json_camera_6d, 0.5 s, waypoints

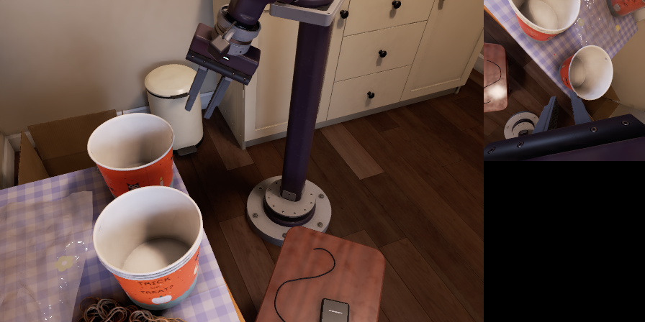R -77 -101 739, -40 62 67, -91 -35 -22, 26. Camera 666, 1 -71 -70
{"arm": {"position": [-0.077, -0.101, 0.739], "rotation": [-0.101, 0.699, -0.708, -0.911, -0.351, -0.217], "gripper": 0.026}}

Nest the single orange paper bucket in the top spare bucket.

{"arm": {"position": [-0.114, -0.083, 0.751], "rotation": [-0.059, 0.704, -0.708, -0.890, -0.358, -0.283], "gripper": 0.026}}
